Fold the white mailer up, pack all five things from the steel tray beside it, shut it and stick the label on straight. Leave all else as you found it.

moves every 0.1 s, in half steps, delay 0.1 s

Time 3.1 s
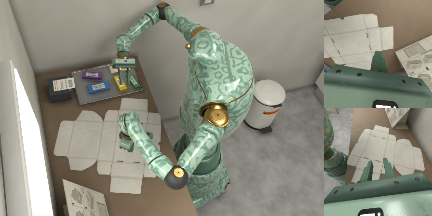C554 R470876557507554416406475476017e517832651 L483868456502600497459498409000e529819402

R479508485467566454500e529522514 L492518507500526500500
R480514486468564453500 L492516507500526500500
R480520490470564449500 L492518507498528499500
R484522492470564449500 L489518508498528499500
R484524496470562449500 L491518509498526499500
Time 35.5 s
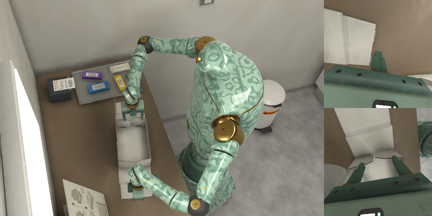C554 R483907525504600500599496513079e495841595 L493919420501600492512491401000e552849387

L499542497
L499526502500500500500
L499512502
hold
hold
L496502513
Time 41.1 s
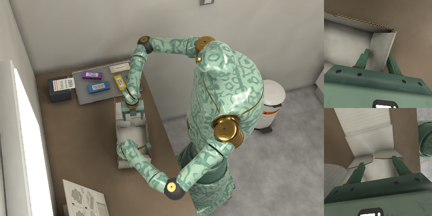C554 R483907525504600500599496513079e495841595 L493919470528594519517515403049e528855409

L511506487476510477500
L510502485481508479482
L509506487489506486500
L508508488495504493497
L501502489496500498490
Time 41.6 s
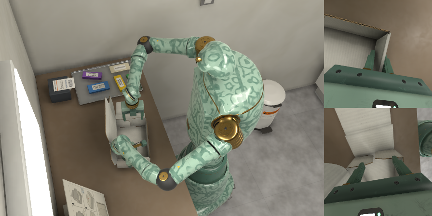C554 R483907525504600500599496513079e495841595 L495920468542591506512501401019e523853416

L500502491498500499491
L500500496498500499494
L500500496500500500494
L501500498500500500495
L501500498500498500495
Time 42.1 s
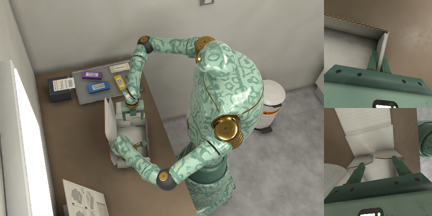C554 R483907525504600500599496513079e495841595 L495920467542591505511500401009e523853415

hold
hold
L500504500500498500508
L499508502
L499516502
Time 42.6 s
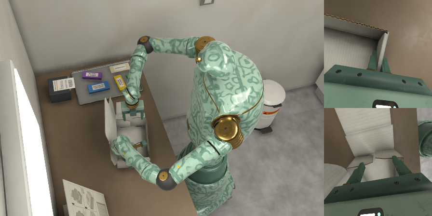C554 R483907525504600500599496513079e495841595 L495920467542591504512499401009e522853416

L499524502
L499528502
L501530503
hold
L504524502
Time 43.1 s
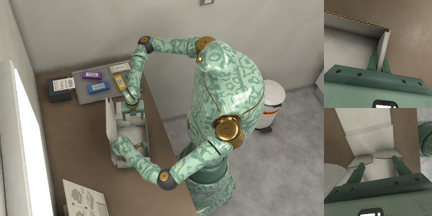C554 R483907525504600500599496513080e495841595 L494922466539592504511499401009e523854416

hold
hold
R496498503 L505512503503498490490
R495476506502502501500 L505508503
R486458524500510504500 L505506503
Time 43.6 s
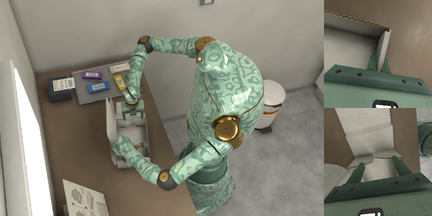C554 R483907525504600500599496513080e495841595 L494923467538592504511499401009e523854416

R478454545500522509460
R479476555501540507460
R485498553502554505460 L506508501501500494500
R490514555503562504500
R491518558503562504500
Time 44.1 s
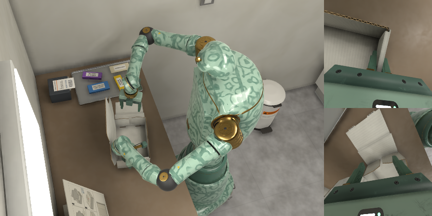C554 R478900537498600501598502480080e497834604 L494922467539592504512500401009e523854415

R493520559502564501460
R493520559502564501460
R493518559503562504461
R495520560503562504500
R495520560503564504500
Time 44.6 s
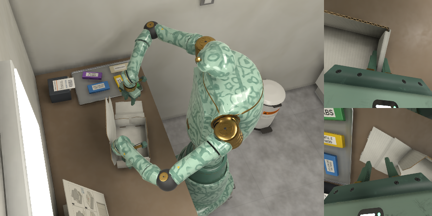C554 R476905553497600505571505430040e503833615 L494922467539592504512500401009e523854415

R493520559503564504500
R495520555503562504500
R495526551501560503500
R496544545502548501500
R495562538502532501500
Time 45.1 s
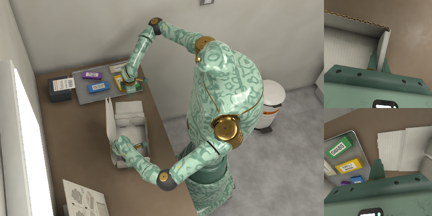C554 R474913568499600508519508402000e509835623 L494922467539592504512500401009e523854415

R497566523502514501500
R499558511
R499540502
R500524500
R500512500
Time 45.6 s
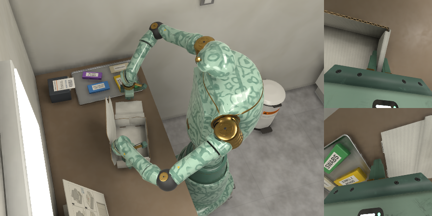C554 R474926571499600509513509401000e510840622 L494922467539592504512500401009e523854415

hold
hold
R497502487
R496498476500502500500
R496498471
R499498479
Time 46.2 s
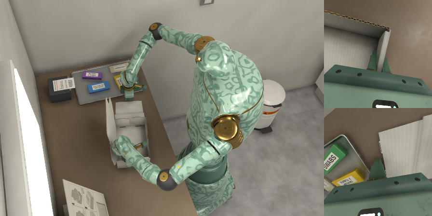C554 R474926569499600509512509401000e509841620 L494922467539592504512500401009e523854415

R501494489
R501488489
R501478489
R500466487
R501452480
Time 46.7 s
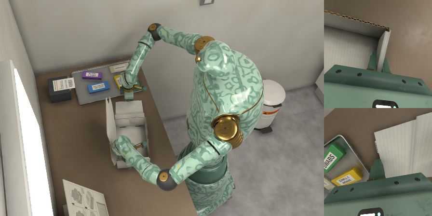C554 R474924568499599510512510401000e508840619 L494922467539592504512499401009e523854415

R503446472 L505506503
R504446462496498500500
R505452453494498499500
R506458443489500499500
R506468443483500498500
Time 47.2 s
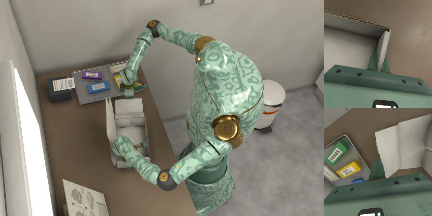C554 R474911561499600509512509401000e505834618 L494922467539592504512499401009e523854415

R504484466479500498500
R500498500477498497500
R496514549475498496500
R493526581475500496500
R492546579477500497500
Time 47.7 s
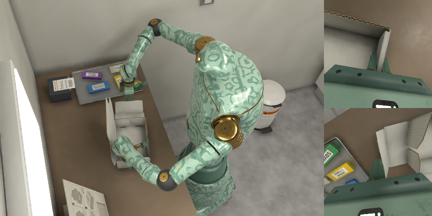C554 R475908558501600491513491401000e509835623 L494922467539592504512500401009e523854415

R493562555480500499500
R496568521487500500500
R499560497493500501500
R500536491
R500512496
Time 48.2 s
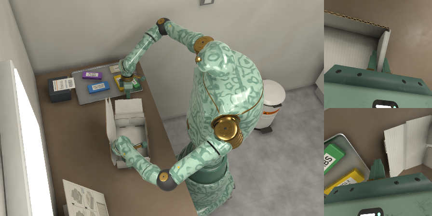C554 R473923569503597476512476404000e518841630 L494922467539592504512499401009e523854415

R501500498500500500500
hold
R500500496
R502496479
R504488462
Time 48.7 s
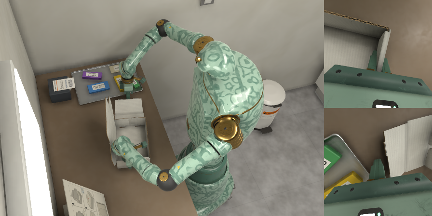C554 R474924568503597476512476404000e518842630 L494922467539592504512499401009e523854415

R504470455498500499500
R504452457494500499500e487480496
R505444449487500498500
R505446449483500498510
R506454452475500496500
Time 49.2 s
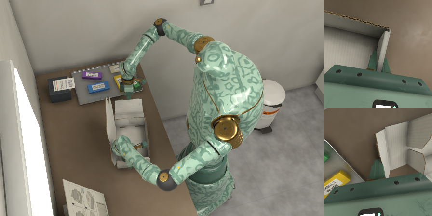C554 R475914557503596471512471405000e515840628 L494922467539592504512500401009e523854415

R505464453469498496540
R505476445466498496535
R506488434468500497536
R508498426474500498500
R508504421481500497512
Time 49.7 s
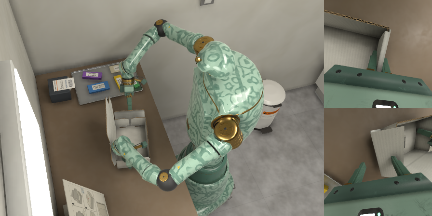C554 R477907542506584447511446416075e515841628 L494922467539592504512499401009e523854415

R509504419
R509500424498500499490
R512496435507500495500
R515498447516500490482
R515514470527498487500
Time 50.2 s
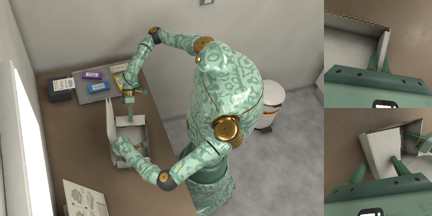C554 R480907523509583444508444418062e508846618 L494922467539592504512499401009e523854415

R516532490533496483496
R516542499536496482500
R514546503536494482500 L505506503
R513542502538494483500
R512536504537492480495
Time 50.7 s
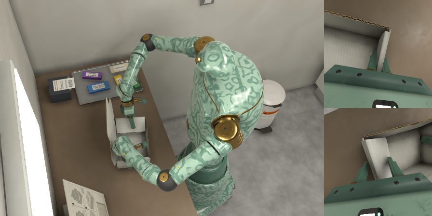C554 R484915521523593471505469405054e499844603 L494923467538592504512499401009e523854415

R510522507536490482500
R509512513533490483490
R507504517529490483487
R506502519521492484479
R503502517514496489500
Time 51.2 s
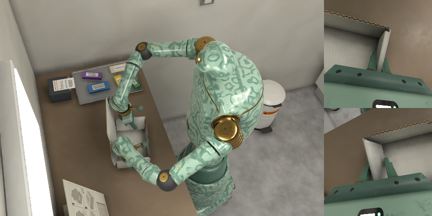C554 R486920524539592501511496401026e493842585 L494922467539592504512500401009e523854415

R504504511
R503504508503498499490
R503502508500498500490
R501502503500500500493
R502500501500500500493
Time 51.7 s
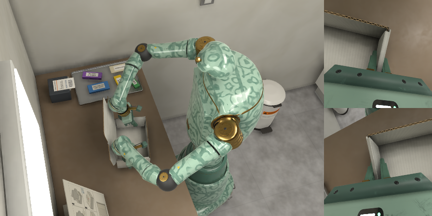C554 R486920526542591505512500401011e493842583 L494922467539592504512500401009e523854415

R503500499500500500495
R501500498500500500495
R501500498500498500495
hold
hold
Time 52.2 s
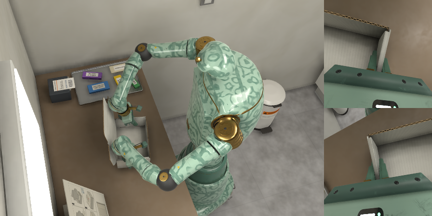C554 R486920526541591505512500401009e493842583 L494922467539592504511500401009e523854415

R501504498498500499508
R500508500
R500516500
R500524500
R500528500500498500500
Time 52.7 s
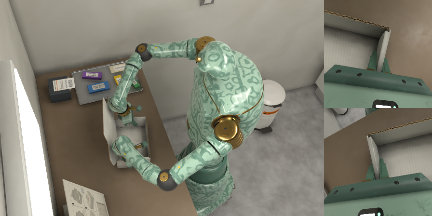C554 R486921526542591505512500401010e493842583 L494923467538592504512500401009e523854415

R502528501
hold
R504522500
R506520501499502493508
hold
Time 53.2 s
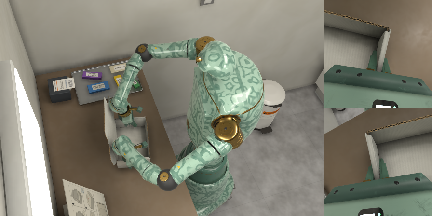C554 R486922526539592505513500401010e493843583 L494923467538592504512500401009e523854415

hold
R506518501
hold
hold
L498502499500500500500
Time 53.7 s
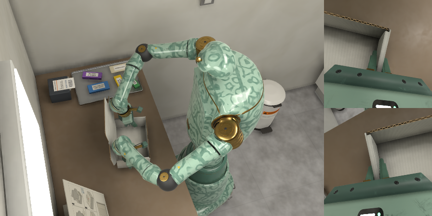C554 R485923526538592505513500401010e493843583 L494923467538592504512500401009e523854415

hold
hold
hold
L498500499
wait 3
R506516501501500489490 L498500499500500500521
hold
hold
L498492499499500502500
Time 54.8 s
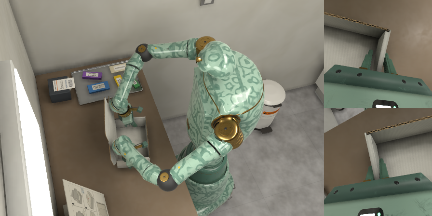C554 R485923526538592505513500401009e493843583 L494922467538593504511500401030e523854415

R506516501501500489521 L492476498499498511500
L486446497497498523500
L479414496497500532500
R502504501501500498500 L485400495497502532500
R496484500500500509500 L496402491498502526500
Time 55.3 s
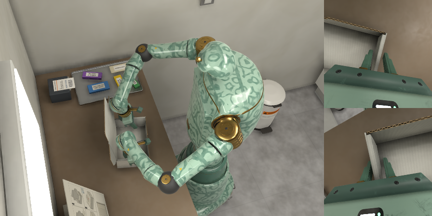C554 R485923526538592504512500401030e493843583 L492912466523597503512500401030e524848409

R490448497497500519500 L511424487499518515500
R484414496496500530500 L523454485499542506500
R484400496497500532500 L531476482499560502500e515498483
R486402497497500528500 L535486479500566500470e519506480
R487424498496500525500 L537492476500566500500e522506478
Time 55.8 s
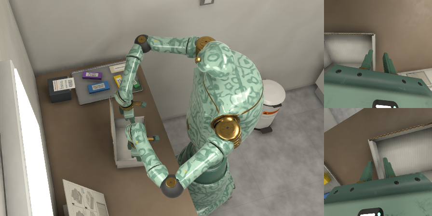C554 R482908525518598502512500401030e492831590 L495895463509600499486500401030e527839402

R489450499496500525500 L542494474498566499500e525506477
R494476499497500519500 L544494475498566499500
L544494475498566499500
L542494474500566500500
L541496476500564500500
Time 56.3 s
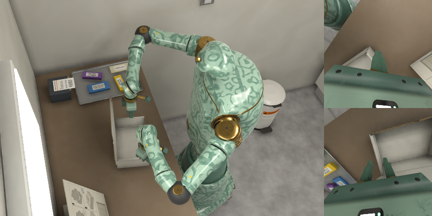C554 R480896525500600500512500401030e493823594 L505893456507600494432500426000e534840395

L541496476500564500500
L541494476498566499500
L538494479498558499500e533510479
L529496483498544499500
L519498489500526500500
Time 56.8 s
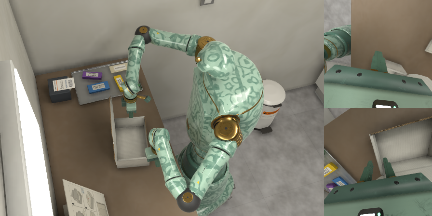C554 R480896525500600500512500401030e493823594 L516891450502600492403500475000e544841389

L509500496500510500500
L503500499
hold
hold
hold
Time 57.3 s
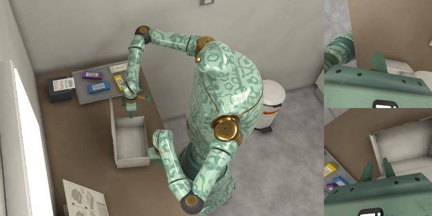C554 R480896525500600500512500401030e492823594 L518891449501600491401500487000e546842387

L500500500
R504500502 L499502502
hold
R502500501
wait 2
B500500501
B499498509
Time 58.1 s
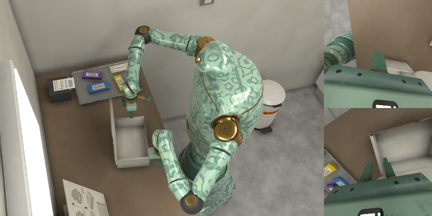C554 R480896525500600500512500401030e493823594 L518891449501600491401500487000e546842388

B497496523
B495493539
L503498499 B493490552
B492487563
B492486570
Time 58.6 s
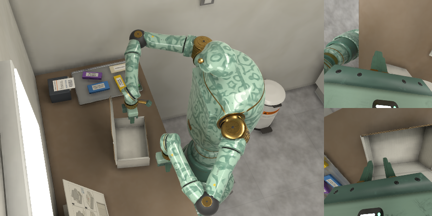C554 R481896515500600500524500403030e486823587 L529891444502600491403500474000e561842387

B491486574
B491486574
B492486570
B492488562
B493490550
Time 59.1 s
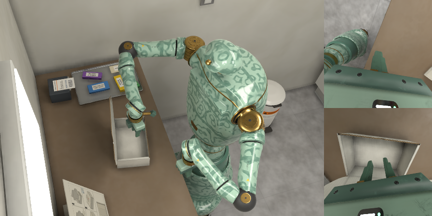C554 R488896495500600500548500412030e474823566 L551891439504600492413500451000e597842392

B495493536
B498496521
hold
hold
hold
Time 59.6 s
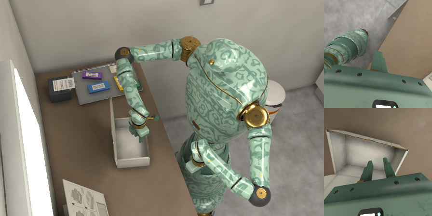C554 R491896489500600500556500417030e471823556 L559891439505600493418500443000e613842397

hold
R495496524500500500532
R485492553
R475486586
R469482607
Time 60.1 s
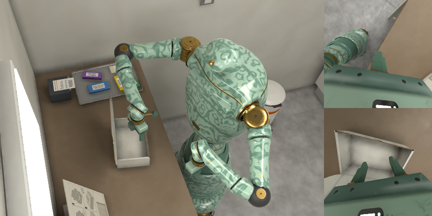C554 R489895496500600500556499417062e470822562 L559891439505600493418500443000e612842397

R463482618
R458484620502502501500
R452486619
R447488615502502501500
R442492612
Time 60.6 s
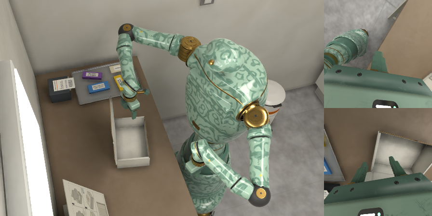C554 R478891526500600499555499416062e472820594 L559891439505600493418500443000e612842397

R436494611502504501500
R433498607
R431500606503504499500
R428502605
R425502606502504501500
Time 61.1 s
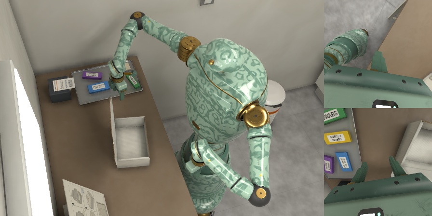C554 R460890554501600499553499415062e485822619 L559891439505600493418500443000e612842397

R426504604
R426504604
R426504604502502501500
R427504602502504501500
R425504601
